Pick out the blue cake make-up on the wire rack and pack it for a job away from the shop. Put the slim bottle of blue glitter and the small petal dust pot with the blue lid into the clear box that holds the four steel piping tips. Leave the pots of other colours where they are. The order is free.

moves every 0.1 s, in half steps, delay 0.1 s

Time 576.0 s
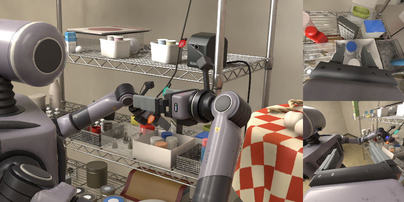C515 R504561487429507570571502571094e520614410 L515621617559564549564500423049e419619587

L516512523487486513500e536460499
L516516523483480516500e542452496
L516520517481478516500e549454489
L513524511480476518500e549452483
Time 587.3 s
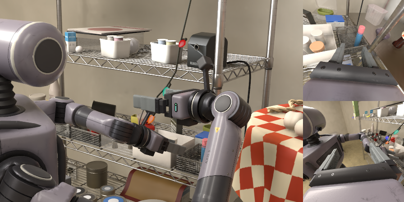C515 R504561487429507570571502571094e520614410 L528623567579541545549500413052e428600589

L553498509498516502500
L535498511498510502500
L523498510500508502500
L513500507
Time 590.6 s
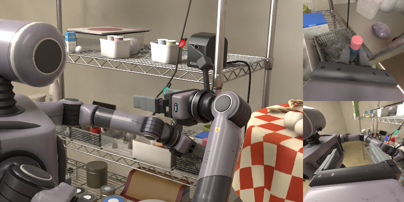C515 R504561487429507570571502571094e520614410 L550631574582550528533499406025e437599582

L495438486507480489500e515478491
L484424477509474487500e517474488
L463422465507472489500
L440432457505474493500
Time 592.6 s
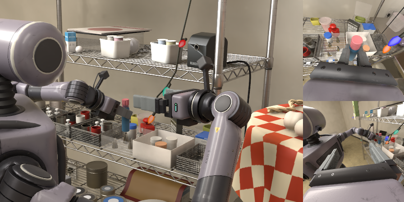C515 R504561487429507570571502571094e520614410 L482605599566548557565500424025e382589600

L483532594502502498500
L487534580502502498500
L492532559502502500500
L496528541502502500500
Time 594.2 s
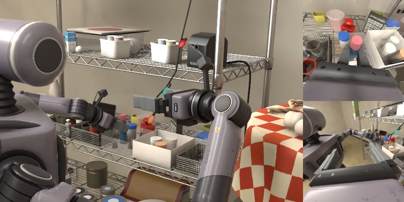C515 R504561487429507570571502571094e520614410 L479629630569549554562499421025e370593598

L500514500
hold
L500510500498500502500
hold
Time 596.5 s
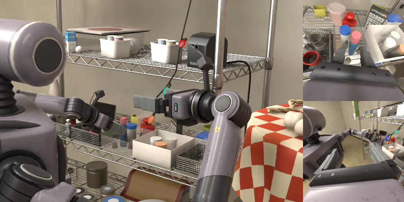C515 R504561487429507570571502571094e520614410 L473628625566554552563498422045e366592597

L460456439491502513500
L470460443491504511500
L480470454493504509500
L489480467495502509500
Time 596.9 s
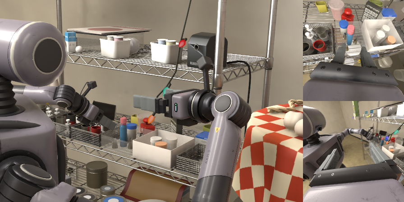C515 R504561487429507570571502571094e520614410 L466620613562562548562499421045e360589594

L496486480
L499492488498502502500
hold
hold
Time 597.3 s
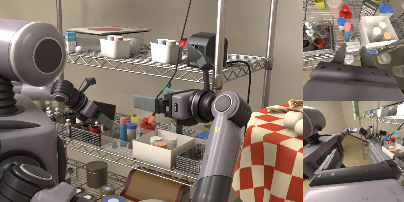C515 R504561487429507570571502571094e520614410 L464617609561565546561499421045e360588594

hold
hold
hold
hold
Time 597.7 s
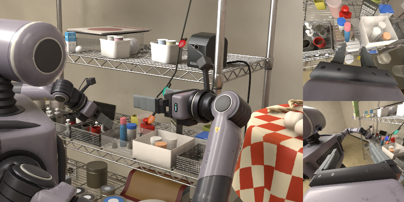C515 R504561487429507570571502571094e520614410 L464617609561565546561499421045e360588594

hold
hold
hold
hold
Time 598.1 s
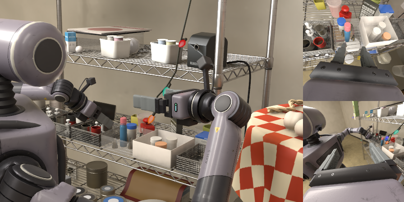C515 R504561487429507570571502571094e520614410 L464617609561565546561499421045e360588594

done
